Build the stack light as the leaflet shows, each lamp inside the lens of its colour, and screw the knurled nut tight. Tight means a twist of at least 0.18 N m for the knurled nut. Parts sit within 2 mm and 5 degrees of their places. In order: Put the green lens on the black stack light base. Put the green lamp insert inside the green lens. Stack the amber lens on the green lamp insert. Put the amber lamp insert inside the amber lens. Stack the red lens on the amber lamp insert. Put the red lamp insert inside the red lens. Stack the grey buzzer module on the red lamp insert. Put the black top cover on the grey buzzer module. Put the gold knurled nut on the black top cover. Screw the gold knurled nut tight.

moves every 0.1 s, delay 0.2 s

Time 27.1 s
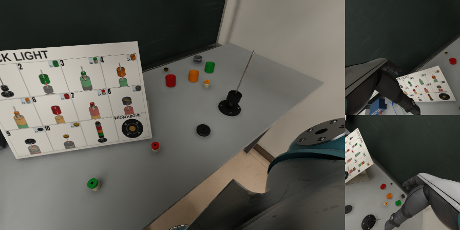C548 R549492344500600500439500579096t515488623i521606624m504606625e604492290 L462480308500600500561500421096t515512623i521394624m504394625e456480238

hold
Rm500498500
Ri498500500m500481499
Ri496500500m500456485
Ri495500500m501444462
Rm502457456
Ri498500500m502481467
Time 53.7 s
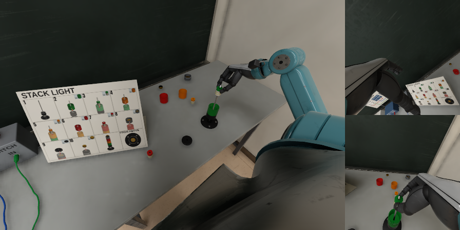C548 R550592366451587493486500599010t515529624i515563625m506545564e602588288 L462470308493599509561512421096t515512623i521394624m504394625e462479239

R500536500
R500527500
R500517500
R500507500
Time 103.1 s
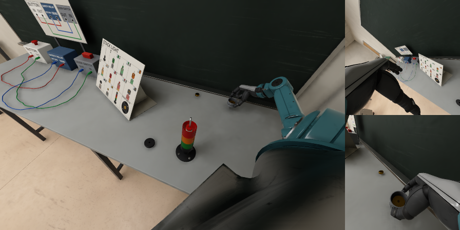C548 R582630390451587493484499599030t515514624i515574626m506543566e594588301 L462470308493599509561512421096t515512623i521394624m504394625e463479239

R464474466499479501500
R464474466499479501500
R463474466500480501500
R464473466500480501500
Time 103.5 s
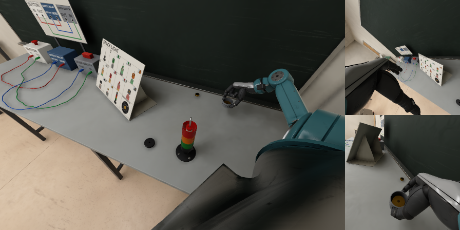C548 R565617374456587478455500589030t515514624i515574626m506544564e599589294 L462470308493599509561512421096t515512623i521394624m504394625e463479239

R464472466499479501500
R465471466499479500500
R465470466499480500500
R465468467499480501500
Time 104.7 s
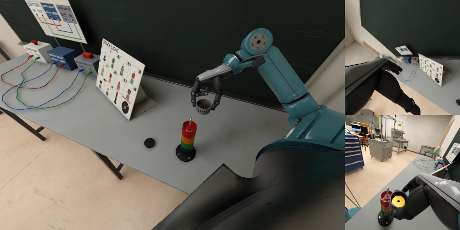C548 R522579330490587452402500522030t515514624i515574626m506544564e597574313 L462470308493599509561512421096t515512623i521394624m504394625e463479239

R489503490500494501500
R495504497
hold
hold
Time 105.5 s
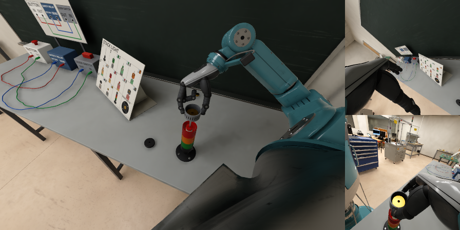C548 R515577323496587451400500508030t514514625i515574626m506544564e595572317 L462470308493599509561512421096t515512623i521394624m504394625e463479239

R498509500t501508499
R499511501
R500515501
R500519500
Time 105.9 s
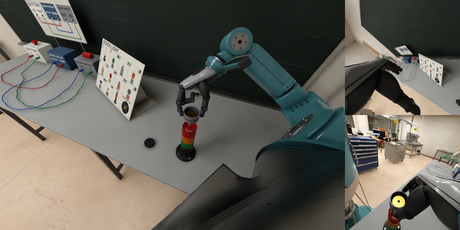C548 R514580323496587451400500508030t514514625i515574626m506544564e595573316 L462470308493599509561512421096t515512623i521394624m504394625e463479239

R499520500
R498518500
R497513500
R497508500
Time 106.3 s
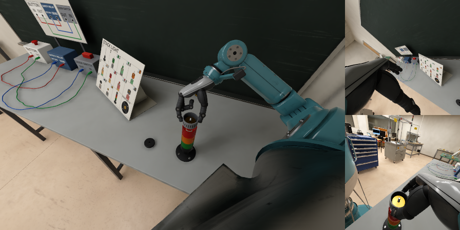C548 R514589323496587450400500508030t514513624i515573626m506544564e595577313 L462470308493599509561512421096t515512623i521394624m504394625e463479239

R499504498
R502503496
R504503498
R505502502
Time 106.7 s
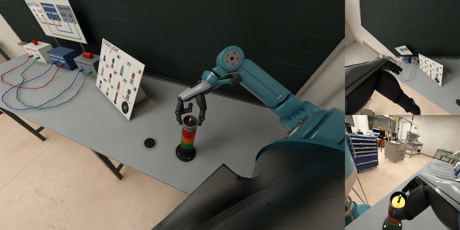C548 R513591323496587451400500508031t515512624i515572625m506544564e595578312 L462470308493599509561512421096t515512623i521394624m504394625e463479239

R502501504
R498501504
R496501502
R495501499
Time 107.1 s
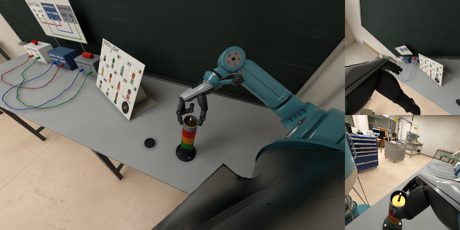C548 R514592324496587450400500508030t516514624i515574626m506544564e595578312 L462470308493599509561512421096t515512623i521394624m504394625e463479239

R498501497
R501500496
R501501498
R501501501
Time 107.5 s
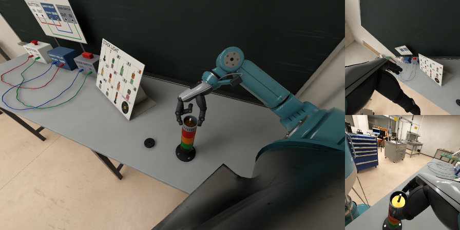C548 R514592323496587451400500508031t515512624i515572625m506544564e595578312 L462470308493599509561512421096t515512623i521394624m504394625e463479239

hold
R500501501
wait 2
R501499498
R502498497
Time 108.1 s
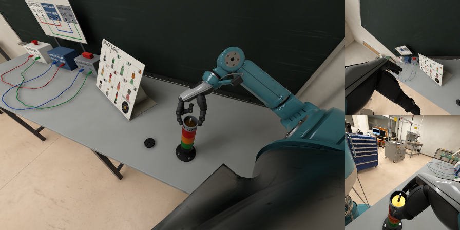C548 R514592323496587450400500508031t516513624i515573625m506544564e595578312 L462470308493599509561512421096t515512623i521394624m504394625e463479239

R503499500
R502501503
R499501504
R496501503
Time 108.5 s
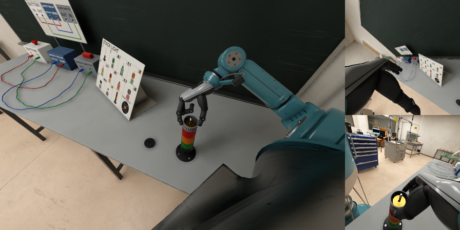C548 R515591323496587451400500508030t514515624i515575626m506544564e596578311 L462470308493599509561512421096t515512623i521394624m504394625e463479239

R495500500
R496500497
R500500496
R503500497
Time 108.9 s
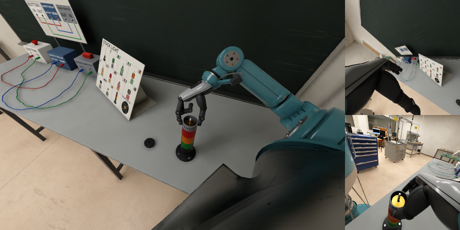C548 R514592324496587450400500508031t515513624i515573626m506544564e595578312 L462470308493599509561512421096t515512623i521394624m504394625e463479239

R502500499
R500501502
hold
hold
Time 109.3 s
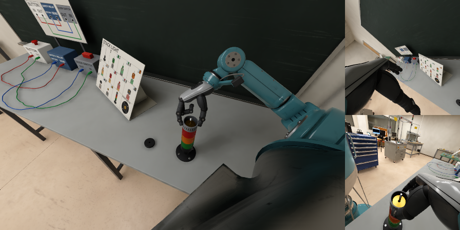C548 R514592323496587451400500508030t514514624i515574626m506544564e595578311 L462470308493599509561512421096t515512623i521394624m504394625e463479239

hold
R500499500t500504500i501496500
Rt499500500i500499500
Rt500499500i500501500
R500499501t500498500i500502500
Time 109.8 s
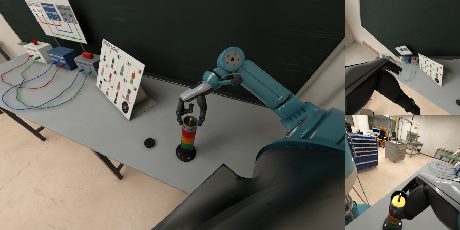C548 R514592323496587451400500508031t515514624i515574626m506544564e595578312 L462470308493599509561512421096t515512623i521394624m504394625e463479239

R500499506t500498500i500502500
R501498514t500497500i500503500
R502494526t500492500i500510500m500499504
R504489534t500494500i500510500m500500506
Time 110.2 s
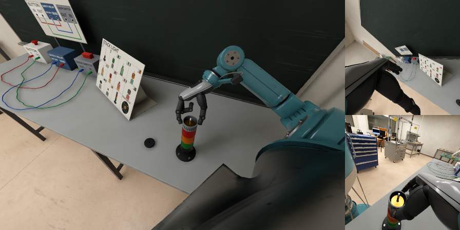C548 R514591325496587451400500508034t515511624i515576626m506544564e595578312 L462470308493599509561512421096t515512623i521394624m504394625e463479239

R513478525500502500500t500498500m500499507
R523468507500505500500m500500506
R528462489500507500500
R523462480500506500500
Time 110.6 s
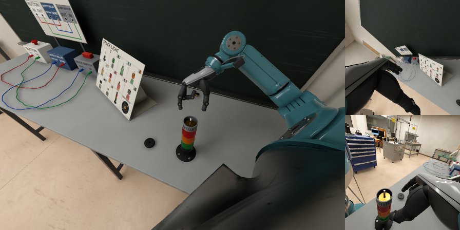C548 R518584335495587450401500510044t515506624i515586626m506544571e593573317 L462470308493599509561512421096t515512623i521394624m504394625e463479239

R499471486m500500501
R474483496
R461498507499498499500e482483526
R457511513499496500500e468501528 Le499500500
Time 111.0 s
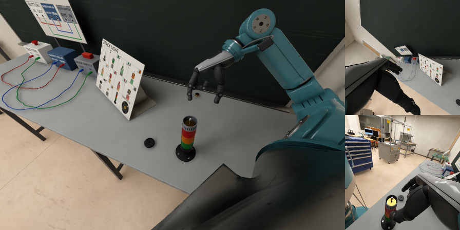C548 R522570330491587451401499517043t515507624i515586626m506544574e599569315 L462470308493599509561512421096t515512623i521394624m504394625e463479239

R455520517500495501500e458515525
R455526518500495501500
R456531518500496500500
R459536517501497500500
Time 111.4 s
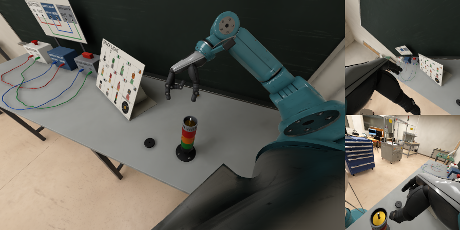C548 R504575336495586450401500511043t515507624i515586626m506543574e587567326 L462470308493599509561512421096t515512623i521394624m504394625e462479239

R463540516501497501500
R467543515
R471546513501499500500
R474549511501499500500
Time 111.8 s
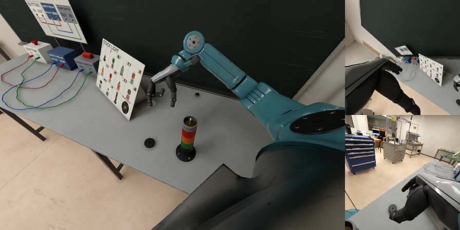C548 R487593344497586449400500506043t515507624i515586626m506543574e566577330 L462470308493599509561512421096t515512623i521394624m504394625e462479239

R477551509
R480552506
R484550502
R488545497
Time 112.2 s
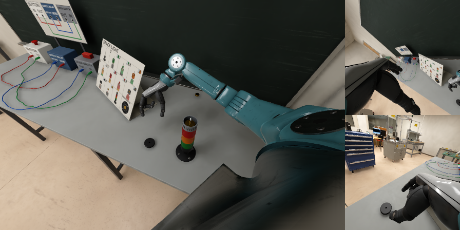C548 R477614348498586449400500504043t515507624i515586626m506543574e556584328 L462470308493599509561512421096t515512623i521394624m504394625e462479239

R493533494
R497521493
R499511495
hold
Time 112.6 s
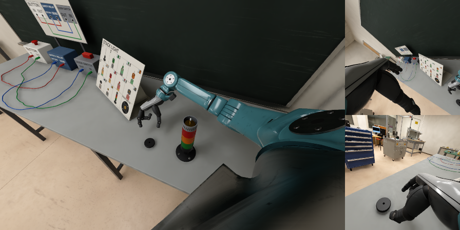C548 R473629346498586450400500505043t515507624i515586626m506543574e552588325 L462470308493599509561512421096t515512623i521394624m504394625e462479239

hold
hold
R500503497
R500508492
R499514487
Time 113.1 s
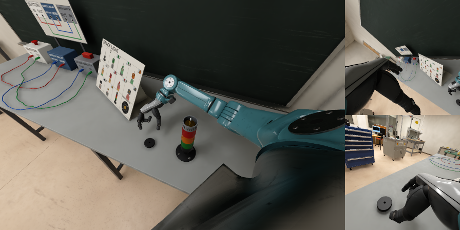C548 R473630346498587450400500505043t515507624i515586626m506543574e552589325 L462470308493599509561512421096t515512623i521394624m504394625e462479239

R499518483
R499519482
R499518484
R499514487
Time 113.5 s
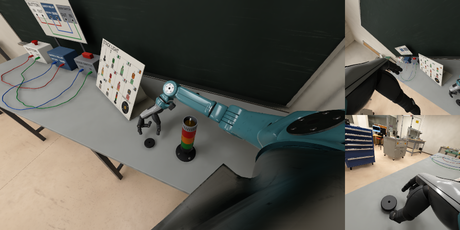C548 R473635341498586450400500505043t515507624i515586626m506543574e554592322 L462470308493599509561512421096t515512623i521394624m504394625e462479239

R500511490
R500506495
hold
R500500500
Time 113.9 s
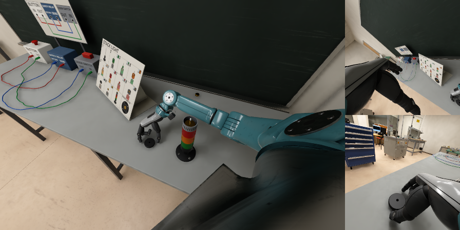C548 R473641335498586450400500505043t515507624i515586626m506543574e555595318 L462470308493599509561512421096t515512623i521394624m504394625e462479239

hold
Rt500502500
Rt500504500i500497500
hold
Rt500504500
Rt500504500i500497500
Ri500497500
Rt500503500i500497500
Rt500503500i500496500
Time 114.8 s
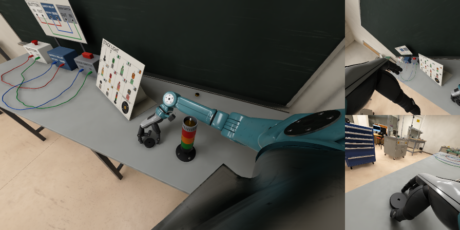C548 R473642334498587450400500505036t515512624i515583626m506543574e555595318 L462470308493599509561512421096t515512623i521394624m504394625e462479239

Rt500504500i500495500
Ri500495500
Rt500504500i500494500
Rt500502500i500497500
Rt500506499i500494499m500500498
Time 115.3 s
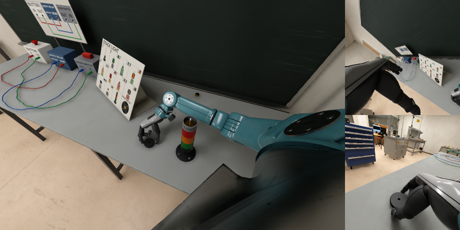C548 R473642335498587450400500505030t515515625i515577626m506543574e555595318 L462470308493599509561512421096t515512623i521394624m504394625e462479239

Ri501494499m500500497
Rt501509499i501492499m500500497
Ri501492499m500500497
R500499500t500508499m500500497
R500493500m500500497
R502486502
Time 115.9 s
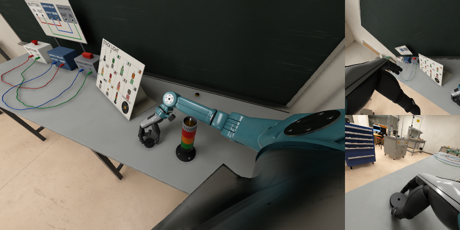C548 R473642334498587450400500505029t515516624i515576626m506544570e555595318 L462470308493599509561512421096t515512623i521394624m504394625e462479239

R512482512m500500497
R523480523500499500500
R531479531500498500500
R533477532m500501498
